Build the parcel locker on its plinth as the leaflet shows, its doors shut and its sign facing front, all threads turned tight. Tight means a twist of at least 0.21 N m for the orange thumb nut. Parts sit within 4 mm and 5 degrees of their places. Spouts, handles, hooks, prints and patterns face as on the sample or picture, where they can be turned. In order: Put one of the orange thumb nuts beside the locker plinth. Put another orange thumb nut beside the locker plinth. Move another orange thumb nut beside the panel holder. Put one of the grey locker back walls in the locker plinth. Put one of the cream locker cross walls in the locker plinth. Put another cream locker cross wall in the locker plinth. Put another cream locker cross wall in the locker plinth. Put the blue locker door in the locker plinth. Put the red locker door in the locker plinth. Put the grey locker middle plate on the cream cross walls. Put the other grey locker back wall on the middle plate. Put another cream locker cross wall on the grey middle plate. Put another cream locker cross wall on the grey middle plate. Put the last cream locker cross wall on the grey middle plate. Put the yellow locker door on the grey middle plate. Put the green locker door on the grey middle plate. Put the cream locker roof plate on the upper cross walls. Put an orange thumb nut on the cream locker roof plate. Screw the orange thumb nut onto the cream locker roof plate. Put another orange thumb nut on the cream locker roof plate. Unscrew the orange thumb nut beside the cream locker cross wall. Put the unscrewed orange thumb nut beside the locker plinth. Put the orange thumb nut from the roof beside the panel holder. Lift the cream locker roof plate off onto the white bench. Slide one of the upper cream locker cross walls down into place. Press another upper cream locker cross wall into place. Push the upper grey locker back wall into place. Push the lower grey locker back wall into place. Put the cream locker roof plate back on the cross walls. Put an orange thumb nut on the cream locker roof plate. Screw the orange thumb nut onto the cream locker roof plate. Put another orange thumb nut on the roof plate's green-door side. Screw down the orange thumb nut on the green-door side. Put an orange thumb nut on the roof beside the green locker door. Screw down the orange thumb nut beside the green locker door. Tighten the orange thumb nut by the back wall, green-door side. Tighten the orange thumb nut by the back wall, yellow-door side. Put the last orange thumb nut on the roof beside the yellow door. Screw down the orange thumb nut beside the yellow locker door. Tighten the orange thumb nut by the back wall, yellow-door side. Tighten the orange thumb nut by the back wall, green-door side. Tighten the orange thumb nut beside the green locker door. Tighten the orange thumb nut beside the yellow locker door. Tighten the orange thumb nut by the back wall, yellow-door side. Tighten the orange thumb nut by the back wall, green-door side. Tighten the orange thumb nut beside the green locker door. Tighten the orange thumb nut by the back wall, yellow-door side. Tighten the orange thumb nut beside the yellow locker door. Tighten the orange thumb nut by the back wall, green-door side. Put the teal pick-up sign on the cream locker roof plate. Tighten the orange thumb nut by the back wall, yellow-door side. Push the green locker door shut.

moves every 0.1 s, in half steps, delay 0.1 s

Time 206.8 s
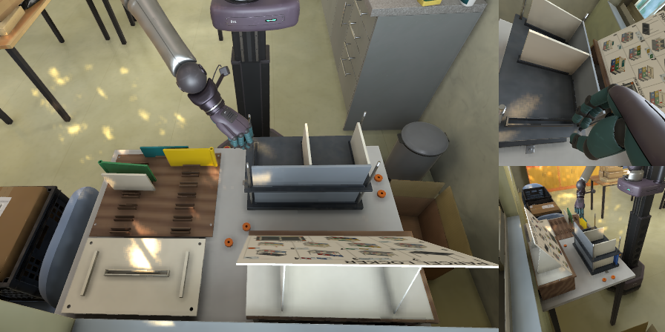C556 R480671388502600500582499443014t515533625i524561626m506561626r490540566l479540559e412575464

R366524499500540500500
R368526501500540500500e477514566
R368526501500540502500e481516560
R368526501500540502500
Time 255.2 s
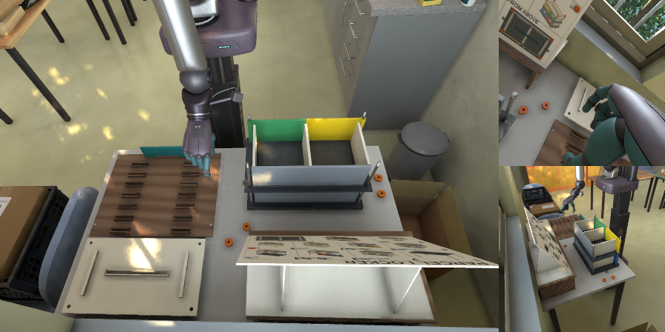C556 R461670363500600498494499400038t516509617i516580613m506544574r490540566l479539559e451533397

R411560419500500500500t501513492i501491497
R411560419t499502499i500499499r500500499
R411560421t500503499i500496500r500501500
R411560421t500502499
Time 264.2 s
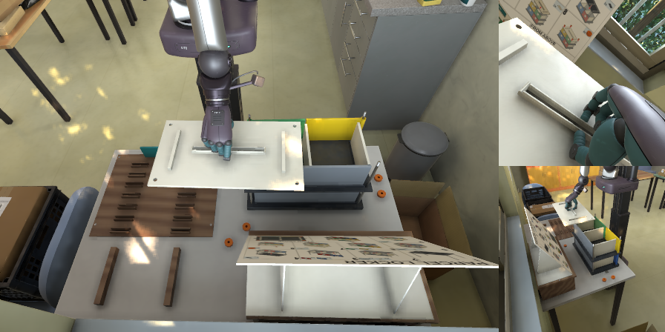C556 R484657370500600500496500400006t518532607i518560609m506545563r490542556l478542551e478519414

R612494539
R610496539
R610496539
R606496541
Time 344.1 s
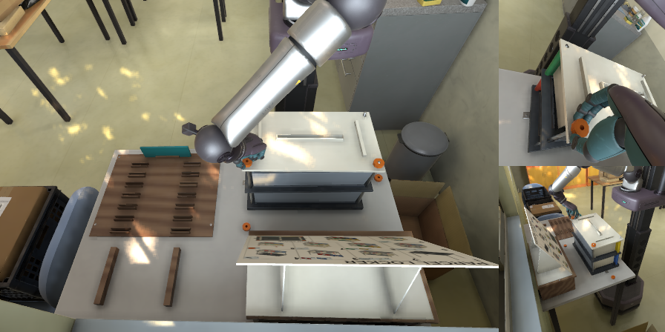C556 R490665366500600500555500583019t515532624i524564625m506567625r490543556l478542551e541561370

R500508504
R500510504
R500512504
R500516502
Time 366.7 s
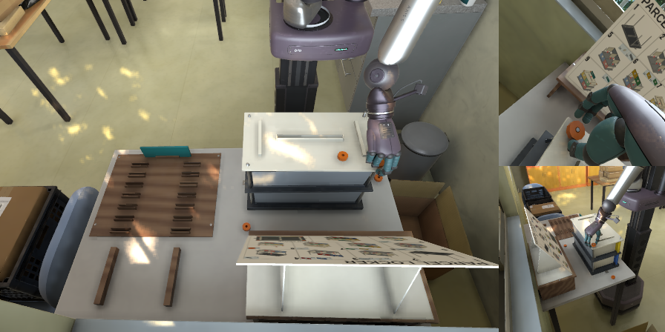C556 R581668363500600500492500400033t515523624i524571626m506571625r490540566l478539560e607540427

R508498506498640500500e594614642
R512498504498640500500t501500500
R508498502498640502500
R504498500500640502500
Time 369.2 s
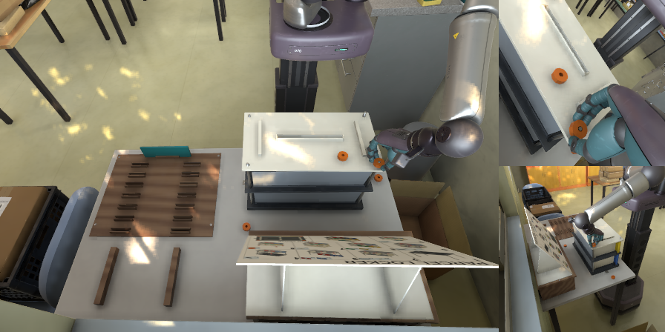C556 R581668363500600500440500580020t516529624i524564625m506566625r490540565l479539559e617571419

R498496504500360502500t500518494m500491497r500500497
R498496504500358502500i499491497r500500497l501500497
R498496504500358502500
R498496504500358502500t499518494r500500497l500500498
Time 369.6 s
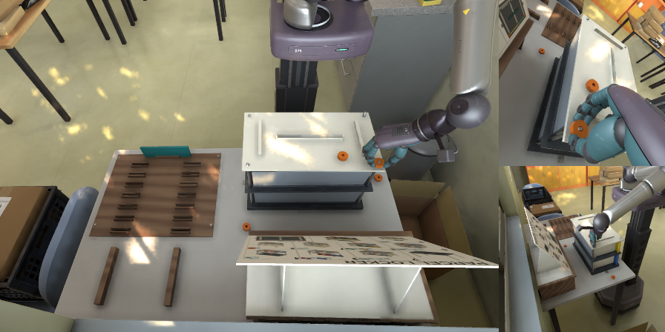C556 R582668363501600500402501522019t517530624i523563625m506565625r490540562l479539556e621569434

R496498502500358500500l500500498
R496496502498358500500
R494498502498358500500i499492498r500501498l500501498
R494498502498358502500
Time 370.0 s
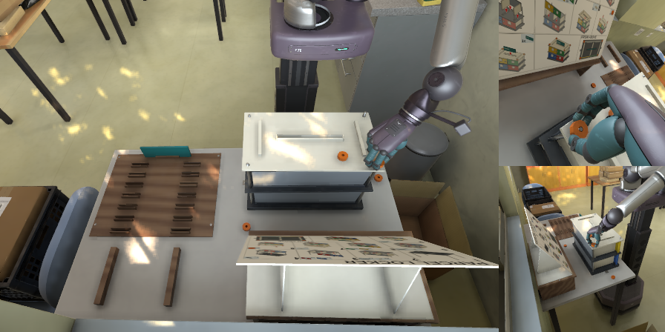C556 R582668363501600501424501435019t517530624i524562625m506564625r490540559l479539554e618553443

R494496502498358502500
R494496500498358500500t498519494i499493498r500501499l500501499e395412346
R496496500500358498500
R498496502500358496500e391466352
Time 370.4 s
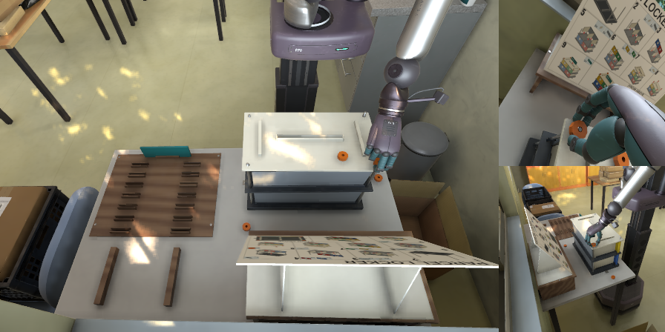C556 R582668363498600500496500400019t518528624i524562625m506563624r490541557l478541552e602538421

R498496502500358496500t496520494m500494498r499501499l500501499
R498496502500358496500e412502392
R498496500502360496500
R496496500502360496500i499494498r500501499e447524429
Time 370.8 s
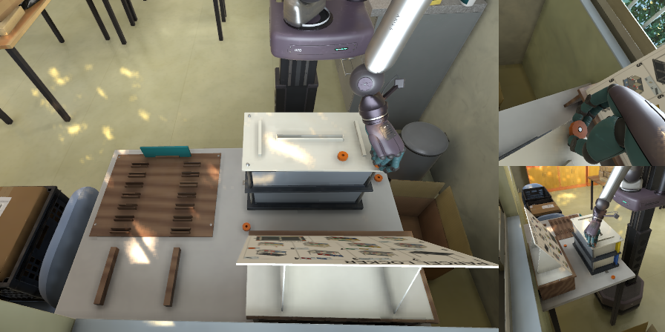C556 R582668363499600499570501429019t516528624i524562625m506564625r490542556l478542551e587537402

R496496498502358498500
R496498498502358498500
R496498498502358498500e505548466
R496496498502358500500
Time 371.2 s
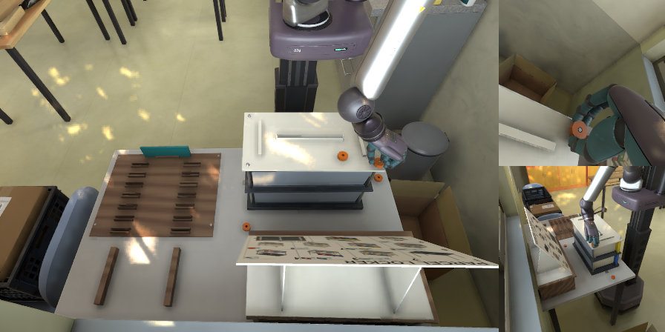C556 R582668364500600500600500502019t516528624i524562625m507564625r490543556l478542551e584542394

R498496498500358500500
R498498498500358500500
R498498500500358500500
R500498500502358500500
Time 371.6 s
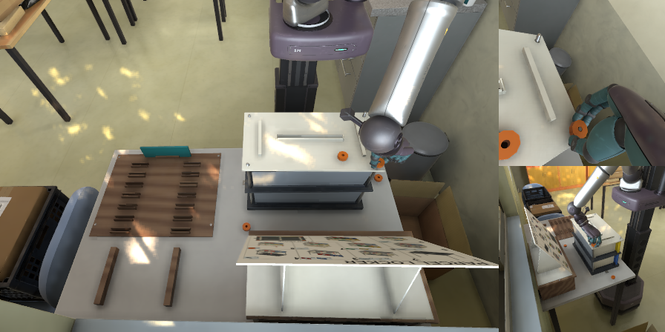C556 R581668363500600499566501575019t516530624i524563625m507565625r490543556l478542551e589550393

R500496500502358500500i498493498m499491497
R500498500502358500500
R500498502500358500500e567520559
R502498502500366500500e583528581
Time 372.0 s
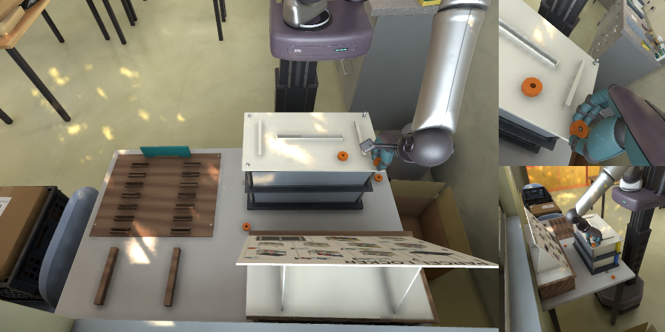C556 R581668363500600500491500600019t516530624i524563625m506565625r490543556l478542551e598554399

R502496502500404502500
R502496502500448502500
Re518510520
R500498504
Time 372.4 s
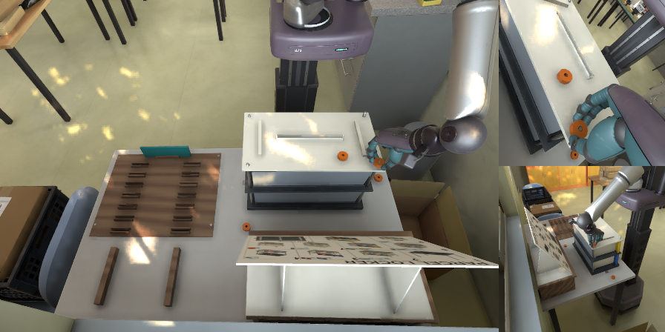C556 R581668363500600500443500582019t516530624i524563625m506565625r490543556l478542551e606557407

hold
hold
Rt499509497i499496499m500495498
R500498504500502500500t499500500i500499500m500499500
R500498504500506500500t500498500i500502500m500502500
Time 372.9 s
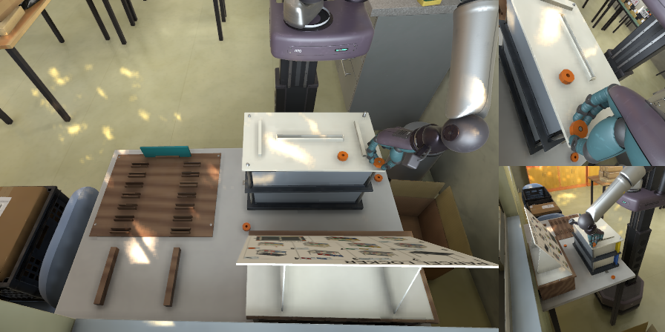C556 R581668363500600500442500581020t516529624i524563625m506565625r490543556l478542551e607558408

R500498502500516500500t500496500i500504500m500505500
R498498502500554498500t499495500i500507500m500507500r500499502l500499501
R496498502498594498500t499495500i500507500m500504500r500497503l501498505
R496498502500626500500t499497500i500504500r500498506l500499503
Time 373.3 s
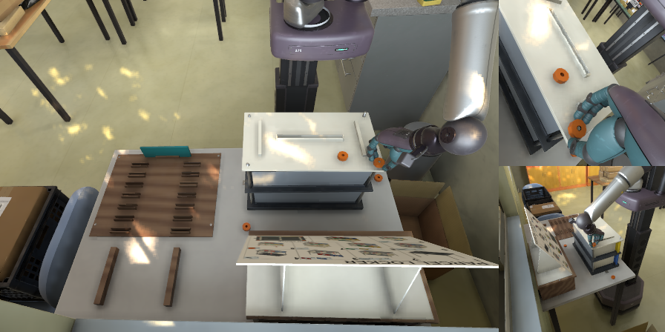C556 R582667363500600500464500593032t515524624i524570626m506571626r490541557l478541552e604558404

R498498502500638500500i500501500r500499504l501498506
R498498502500642500500r500500503
R498498502500642498500r500500502
R498498502500642498500r500500502l500500502
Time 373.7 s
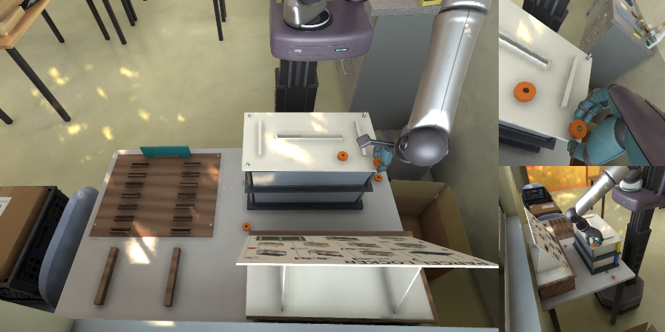C556 R582668363499600500542500591034t515523624i524571626m506571626r490540562l479539558e595555396

R498498502500642498500r500500502
R498498502500642498500r500500502
R498498502500642500500r500500502e478452512
R496498502500642500500r500500502
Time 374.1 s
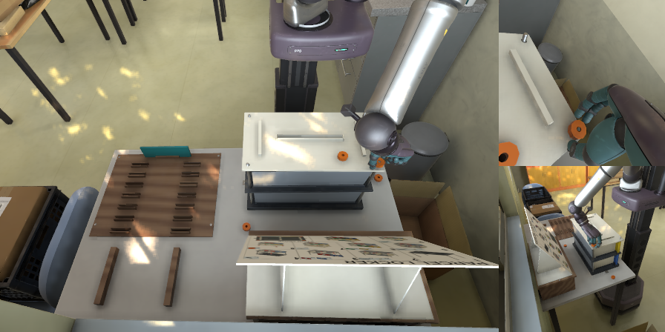C556 R582668363500600500595500530034t515523624i524571626m506571626r490540565l478539559e589547395

R498498502500640500500e499454534
R498498502498640500500
R496498502498640500500e525462556
R496498504498640500500
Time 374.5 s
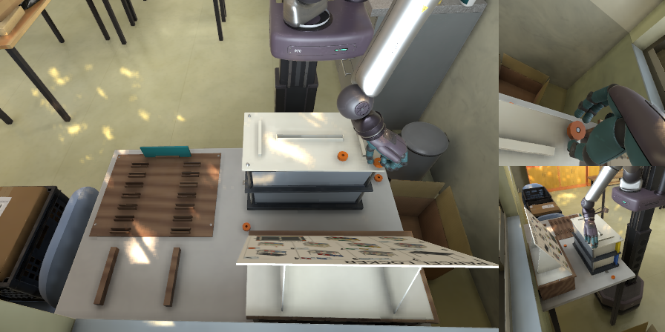C556 R582667363500600500587500451034t515523624i524571626m506571626r490540566l478539559e589540401

R494498504500640502500e559480589
R496500504500642502500
R498498504500642502500
R498500506498642502500
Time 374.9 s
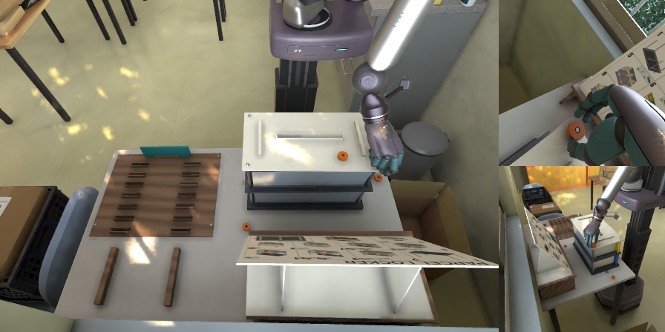C556 R581667362500600500523500403034t515522624i524571626m506571626r490540566l478539559e599537416

R500500506498640502500
R504500506498640500500
R508498506498640498500e590610635
R510498504498640498500
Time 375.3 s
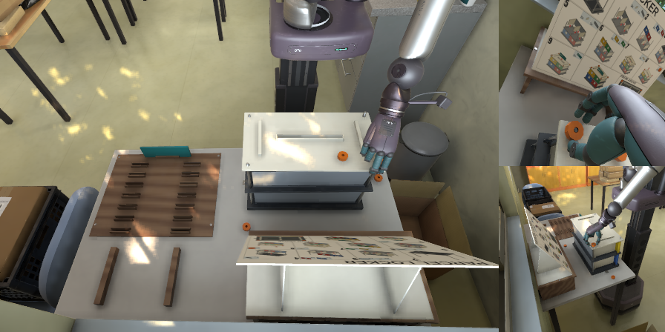C556 R580668363500600500444501417034t515522624i524571626m506571626r490540566l478539559e615549440

R508496502500640500500
R504498500500640502500
R502498500502640502500
R500498500502640502500
